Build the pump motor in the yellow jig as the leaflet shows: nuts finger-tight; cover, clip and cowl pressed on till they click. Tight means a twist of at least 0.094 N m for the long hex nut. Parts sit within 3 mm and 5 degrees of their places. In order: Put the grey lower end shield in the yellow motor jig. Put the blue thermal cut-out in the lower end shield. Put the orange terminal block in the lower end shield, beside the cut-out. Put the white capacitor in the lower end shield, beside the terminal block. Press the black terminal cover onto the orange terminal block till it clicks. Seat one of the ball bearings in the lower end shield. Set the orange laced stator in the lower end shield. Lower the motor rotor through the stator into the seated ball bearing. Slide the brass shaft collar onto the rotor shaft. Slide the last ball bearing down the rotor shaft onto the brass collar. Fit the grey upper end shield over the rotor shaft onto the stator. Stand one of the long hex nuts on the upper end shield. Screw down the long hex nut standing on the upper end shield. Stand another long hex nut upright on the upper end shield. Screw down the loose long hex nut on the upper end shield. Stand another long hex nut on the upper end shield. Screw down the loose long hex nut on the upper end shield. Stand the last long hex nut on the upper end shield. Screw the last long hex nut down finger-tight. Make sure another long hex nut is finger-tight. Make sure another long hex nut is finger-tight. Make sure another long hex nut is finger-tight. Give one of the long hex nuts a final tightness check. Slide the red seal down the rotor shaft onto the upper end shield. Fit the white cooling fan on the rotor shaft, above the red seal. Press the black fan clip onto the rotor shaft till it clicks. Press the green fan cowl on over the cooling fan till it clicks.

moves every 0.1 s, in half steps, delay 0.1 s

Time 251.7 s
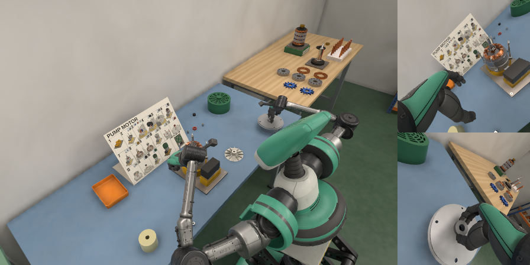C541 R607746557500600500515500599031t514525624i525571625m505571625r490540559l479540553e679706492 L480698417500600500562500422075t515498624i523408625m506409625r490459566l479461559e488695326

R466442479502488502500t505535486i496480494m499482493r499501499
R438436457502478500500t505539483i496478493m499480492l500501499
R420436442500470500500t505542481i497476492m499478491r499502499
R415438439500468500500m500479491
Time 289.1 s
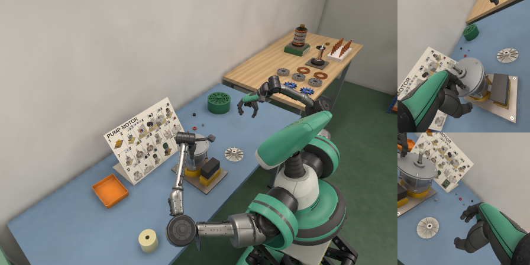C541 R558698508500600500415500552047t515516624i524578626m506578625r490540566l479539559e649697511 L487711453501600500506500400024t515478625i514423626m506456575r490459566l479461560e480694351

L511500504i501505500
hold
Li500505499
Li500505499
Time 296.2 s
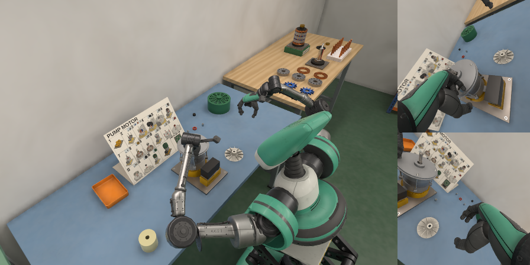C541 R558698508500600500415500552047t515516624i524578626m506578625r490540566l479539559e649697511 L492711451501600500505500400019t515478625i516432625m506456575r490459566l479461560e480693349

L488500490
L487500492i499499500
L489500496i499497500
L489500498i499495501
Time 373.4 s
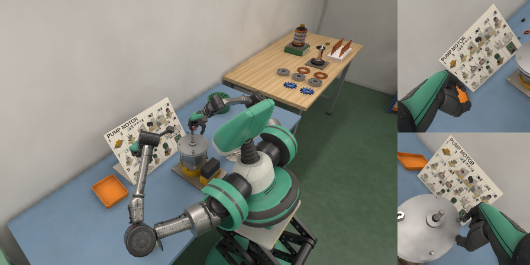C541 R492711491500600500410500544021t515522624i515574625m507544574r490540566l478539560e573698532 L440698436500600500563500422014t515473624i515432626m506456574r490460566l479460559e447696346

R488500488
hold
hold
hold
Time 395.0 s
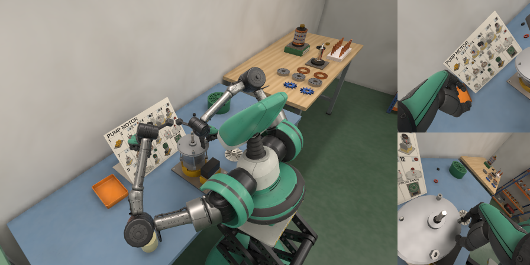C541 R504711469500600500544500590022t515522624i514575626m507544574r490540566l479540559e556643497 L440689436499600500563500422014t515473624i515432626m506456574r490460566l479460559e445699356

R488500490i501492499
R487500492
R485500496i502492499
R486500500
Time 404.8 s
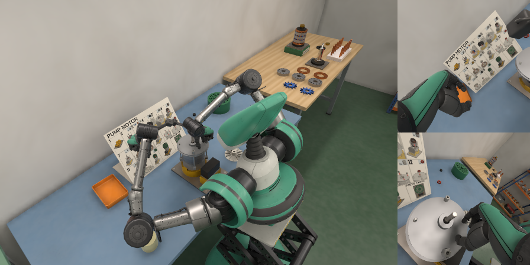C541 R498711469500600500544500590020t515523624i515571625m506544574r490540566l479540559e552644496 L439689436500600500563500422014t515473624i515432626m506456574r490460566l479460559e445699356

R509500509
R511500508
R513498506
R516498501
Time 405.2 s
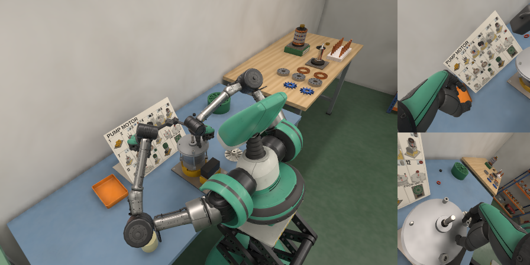C541 R499712471500600500544500590021t515522624i515573625m506544574r490540566l479540559e554644498 L439689436500600500563500422014t515473624i515432626m506456574r490460566l479460559e445699356

R516498499i499501500
R514500496i499499500
R511500492i499497500e505492495
R509500491i500496500
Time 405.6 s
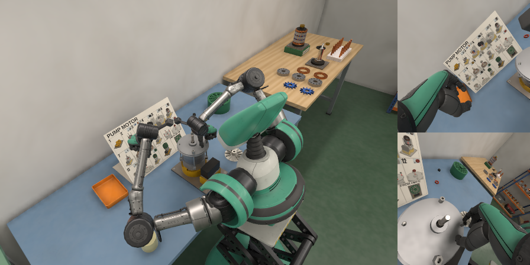C541 R502712471500600500544500590023t515522624i514576626m506544574r490540566l479540559e556644499 L440689436500600500563500422014t515473624i515432626m506456574r490460566l479460559e445699356

R506498489i500495500
R504498487i501494500
R500498486i501493499
R498500486i501492499
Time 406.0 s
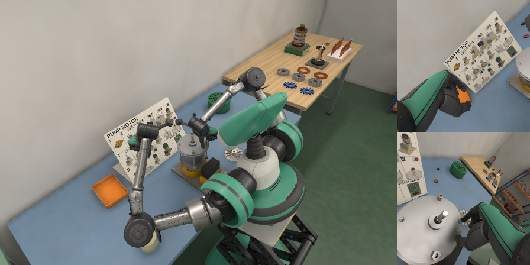C541 R504712469500600500544500590023t515522624i514576626m506544574r490540566l479540559e556643497 L440689436500600500563500422014t515473624i515432626m506456574r490460566l479460559e445699356

R492500487i501491499
R488500490i502491499
R487498492i502490499
R498500500500500500500
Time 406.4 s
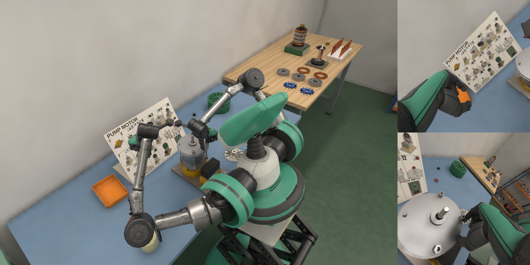C541 R503712467500600500544500590021t515522624i514572625m507544574r490540566l479540559e554643496 L440689436499600500563500422014t515473624i515432626m506456574r490460566l479460559e445699356

R504500501
hold
Ri500502500
Ri500504500
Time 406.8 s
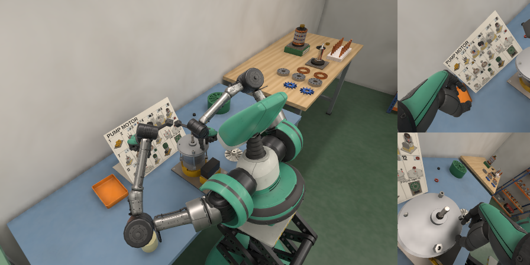C541 R503712467501600500544500590017t515522624i516565625m507544574r490540566l479540559e554643496 L440689436500600500563500422014t515473624i515432626m506456574r490460566l479460559e445699355

Ri500505501
R500500500i500506501
R506500501i499506501
R513500506i499506501
R511500518i499506501
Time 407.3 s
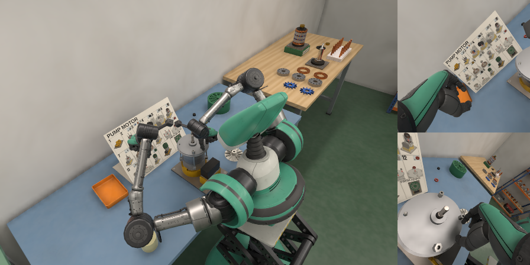C541 R503712467501600500544499590018t515523624i516568625m506544574r490540566l479540559e554643496 L440689436500600500563500422014t515473624i515432626m506456574r490460566l479460559e445699355

R503500528
R494500527i500499500
R489500520
R490500512
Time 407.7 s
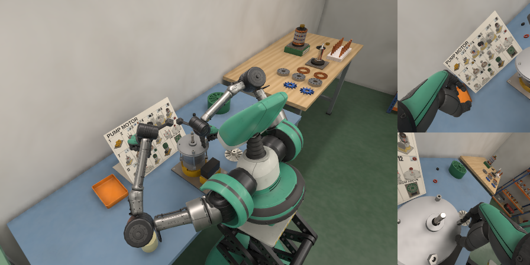C541 R504712471501600500544500590021t515523624i515574626m506544574r490540566l479540559e557643499 L440689436500600500563500422014t515473624i515432626m506456574r490460566l479460559e445699356

hold
R500498500
hold
hold
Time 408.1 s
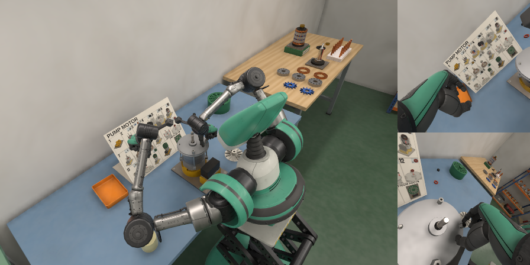C541 R503712473501600500544500590020t515522624i515572626m506544574r490540566l479540559e556644499 L440689436500600500563500422014t515473624i515432626m506456574r490460566l479460559e445699356

hold
R500500498
R497498494
R497498492
R502498489
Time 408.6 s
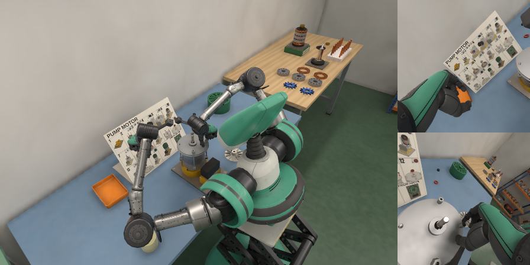C541 R503712472501600500544500590020t515522624i515572626m506544574r490540566l479540559e556644499 L440689436500600500563500422014t515473624i515432626m506456574r490460566l479460559e445699356

R506498489i500498499
R508498489i500496499
R504498487i500495499
R502500486i501494499
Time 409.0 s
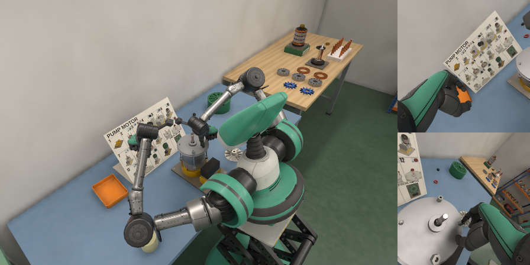C541 R503711471501600500544500590022t515522624i515575626m506544574r490540566l479540559e556644498 L440689436500600500563500422014t515473624i515432626m506456574r490460566l479460559e445699356

R500500486i501494499
R496500486i501493499
R492498489i501493499
R488498490
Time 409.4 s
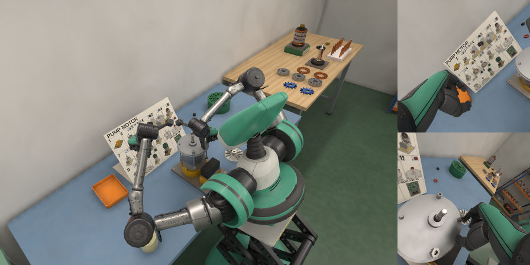C541 R504711468501600500544499590021t515522624i515573625m506544574r490540566l479540559e555643497 L440689436499600500563500422014t515473624i515432626m506456574r490460566l479460559e445699356

R487500492i501494499
R485500496i501495500
R486500500
R488500502i500501501
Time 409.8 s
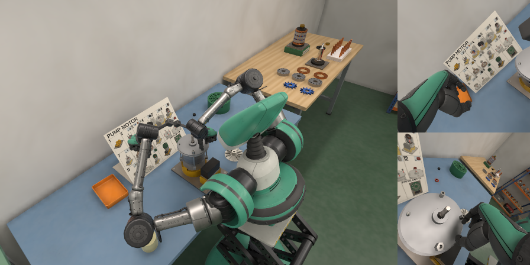C541 R502711466501600500544500590018t515522624i515566624m507544574r490540566l479540559e553644496 L440689436500600500563500422014t515473624i515432626m506456574r490460566l479460559e445699355

R491500506i500503500
R491500508i500504500
R493500509i500505500e504496499
R496500511i499505501
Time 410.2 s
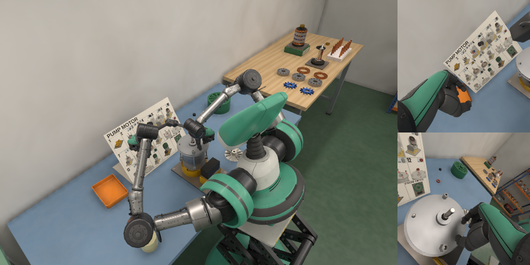C541 R499711467501600500544500590018t515523624i516567625m506544574r490540566l479540559e552644495 L440689436500600500563500422014t515473624i515432626m506456574r490460566l479460559e445699356

R498500512i499506501
R500500512
R504500512i499505501
R508500511
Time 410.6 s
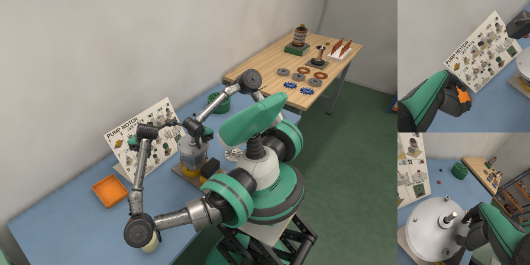C541 R498711469501600500544500590019t515523624i516570625m506544574r490540566l479540559e552644496 L439689436500600500563500422014t515473624i515432626m506456574r490460566l479460559e445699355

R512500510i498505500
R511498508
R513498506i498503500
R514498502
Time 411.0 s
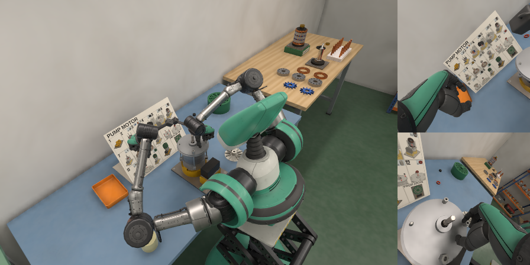C541 R499711472500600500544500590020t515523624i515572625m506544574r490540566l479540559e554644497 L439689436500600500563500422014t515473624i515432626m506456574r490460566l479460559e445699355

R516500497
R514498496i500499500
R511498494i500497500
R509498492i500496499
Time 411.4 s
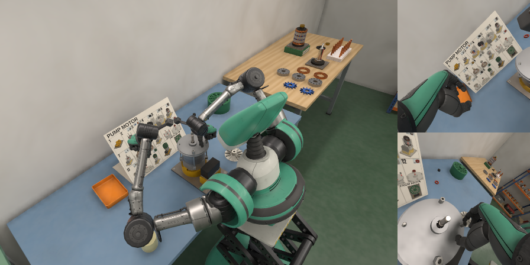C541 R502711472501600500544500590022t515523624i514576626m506544574r490540566l479540559e556644498 L440689436500600500563500422014t515473624i515432626m506456574r490460566l479460559e445699356

R509500491i500496499
R504500489i501496499
R502500488i501495500
R500500486
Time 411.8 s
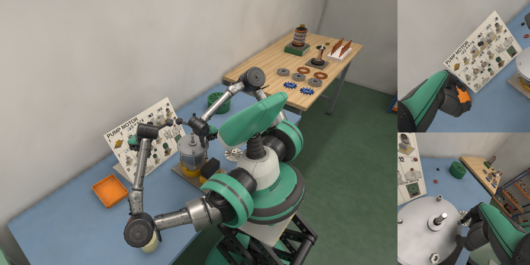C541 R504711470501600500544500590022t515522624i514575625m507544574r490540566l479540559e556643498 L440689436500600500563500422014t515473624i515432626m506456574r490460566l479460559e445699355

R496500486i501493499
R492498487i501493499
R490498489i501493499
R489500492
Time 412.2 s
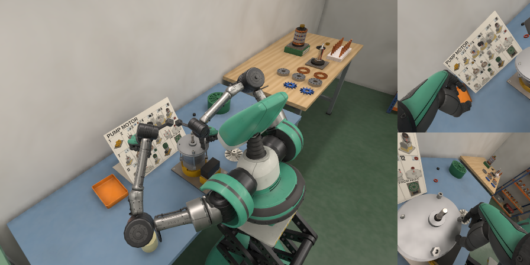C541 R504711468501600500544499590021t515522624i514573625m507544574r490540566l479540559e555643497 L440689436499600500563500422014t515473624i515432626m506456574r490460566l479460559e445699355

R487500496i501495499
R486500498i501497500
R486500502i501500500
R488500504i500502501
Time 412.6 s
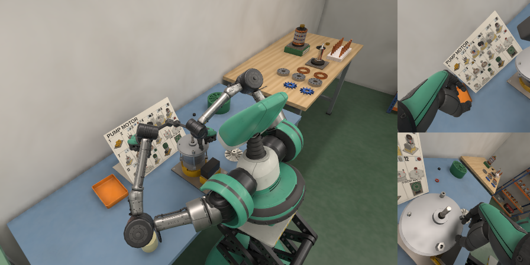C541 R501711466501600500544500590018t515522624i515567624m507544574r490540566l479540559e553643495 L440689436500600500563500422014t515473624i515432626m506456574r490460566l479460559e445699355

R491500508i500503500
R491500509i499504501
R494500511i499505500
R498500511i499505501
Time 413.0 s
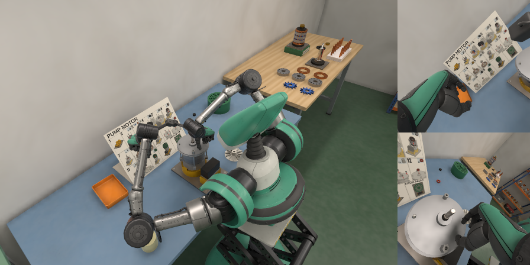C541 R499711468501600500544500590018t515523624i516567625m507544574r490540566l479540559e552644495 L440689436500600500563500422014t515473624i515432626m506456574r490460566l479460559e445699355

R502500512i499505500
R504500512i499505501
R506500511
R510500511i499506501
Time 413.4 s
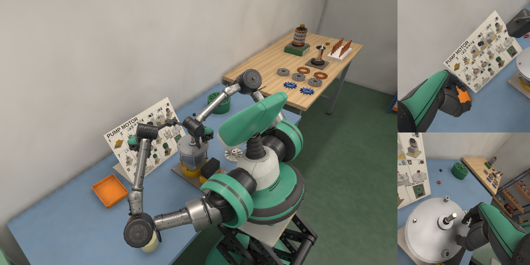C541 R498711470501600500544500590019t515523624i516569625m507544574r490540566l479540559e552644496 L439689436500600500563500422014t515473624i515432626m506456574r490460566l479460559e445699355

R511500508
R513498506
R514498502
R516500499i499502500e512492500
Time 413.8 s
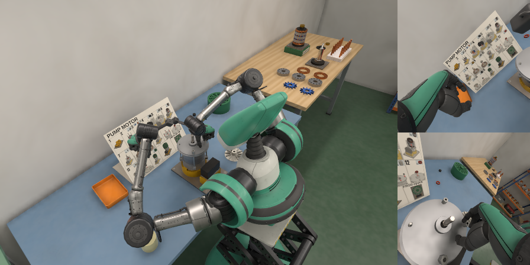C541 R500711472500600500544500590021t515523624i515573626m506544574r490540566l479540559e554644498 L439689436500600500563500422014t515473624i515432626m506456574r490460566l479460559e445699355

R514500498
R511498494i499498499
R509498492500500500500i500497499
R509500491i500496499
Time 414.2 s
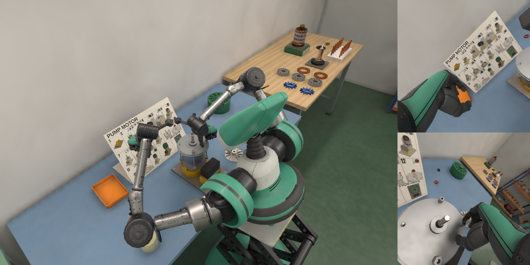C541 R503711471500600500544500590022t515522624i514575626m506544574r490540566l479540559e556643498 L440689436500600500563500422014t515473624i515432626m506456574r490460566l479460559e445699356

R506500489i500496500
R502498488i500495500
R500498486
R496500486i501494499
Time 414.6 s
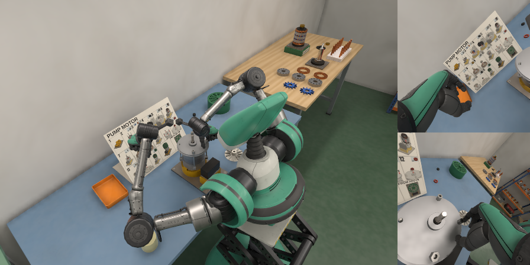C541 R504711470501600500544500590022t515522624i514575626m507544574r490540566l479540559e556643498 L440689436500600500563500422014t515473624i515432626m506456574r490460566l479460559e445699356

R494500489i501495499
R491500491i502495499
R489500492
R487500494i502495500
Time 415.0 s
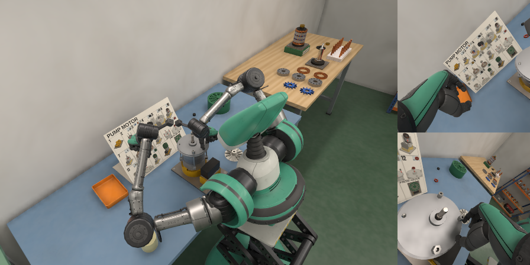C541 R503711467501600500544500590020t515522624i514572625m507544574r490540566l479540559e554643496 L440689436499600500563500422014t515473624i515432626m506456574r490460566l479460559e445699356

R486500498i501496500
R486500502
R489500506i500501501
R491500508i500503501
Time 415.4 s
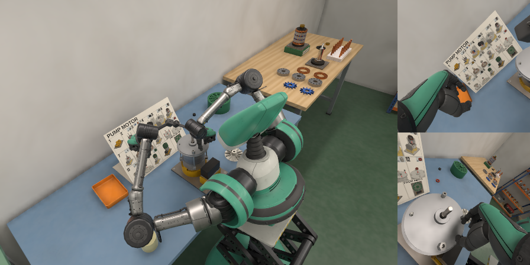C541 R500711466501600500544500590018t515522624i516567625m507544574r490540566l479540559e552643495 L439689436500600500563500422014t515473624i515432626m506456574r490460566l479460559e445699355

R493500507i499504500
R493500509i499505500
R496500511i499505500
R500500514i499505500
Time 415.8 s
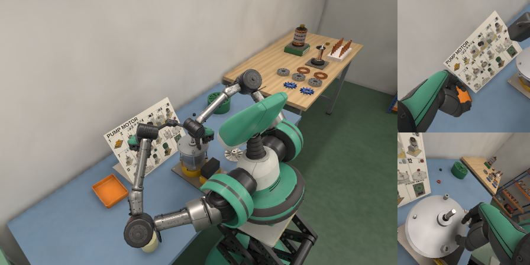C541 R499711468501600500544500590018t515523624i516568625m507544574r490540566l479540559e552644495 L440689436500600500563500422014t515473624i515432626m506456574r490460566l479460559e445699356

R504498514i499505500
R506498511i499505501
R509500509
R511500508
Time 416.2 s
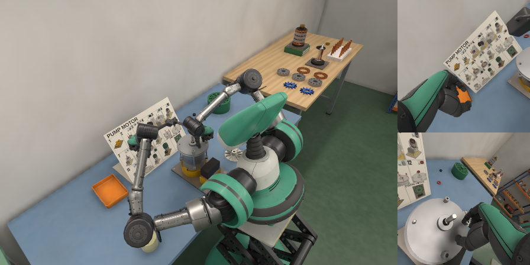C541 R498711470500600500544500590019t515523624i515570625m506544574r490540566l479540559e553644497 L439689436500600500563500422014t515473624i515432626m506456574r490460566l479460559e445699356

R513500506
R513500504
R514500500
R514498498i499500500
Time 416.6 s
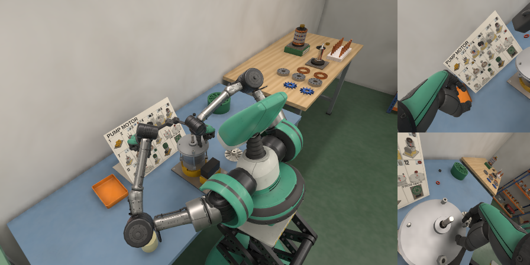C541 R500711472500600500544500590021t515523624i515574626m506544574r490540566l479540559e555644498 L439689436500600500563500422014t515473624i515432626m506456574r490460566l479460559e445699356

R513498494
R511498492i500497499
R509500491i500497499
R506500489i500496499
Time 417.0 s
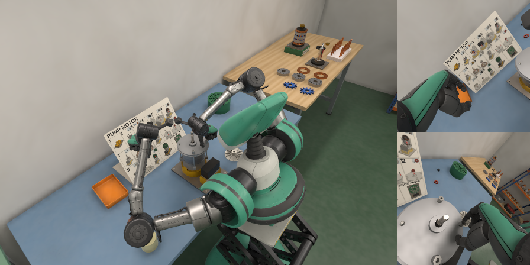C541 R503711471500600500544500590022t515522624i514575626m506544574r490540566l479540559e556644499 L440689436500600500563500422014t515473624i515432626m506456574r490460566l479460559e445699356

R502500488i500495500
R500498486
R498498486i501494500e496494488
R494500489
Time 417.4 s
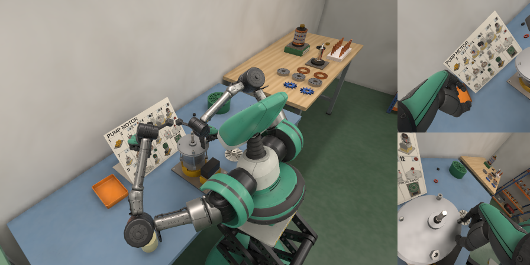C541 R504711469501600500544500590022t515522624i514574626m507544574r490540566l479540559e555643498 L440689436499600500563500422014t515473624i515432626m506456574r490460566l479460559e445699356

R491500491i501493499
R489500492
R487500494i502494499
R488500498
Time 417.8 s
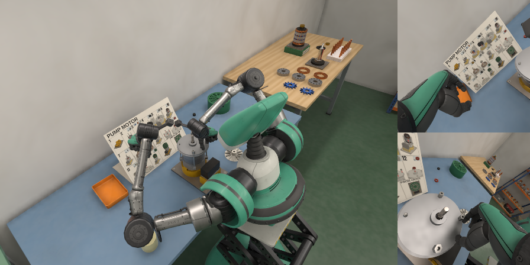C541 R503711467501600500544500590020t515522624i514570625m507544574r490540566l479540559e554643496 L440689436499600500563500422014t515473624i515432626m506456574r490460566l479460559e445699356

R488500502i501500500
R488500504i500502500
R491500506i499504500
R493500507i499504501
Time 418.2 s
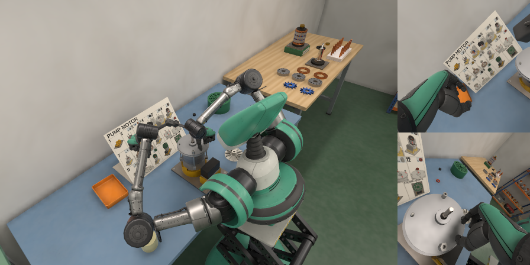C541 R500711467501600500544500590018t515522624i516567625m507544574r490540566l479540559e552643495 L440689436500600500563500422014t515473624i515432626m506456574r490460566l479460559e445699356

R493498509i499505501
R496500513i499505501
R500500514i499505501
R502500512
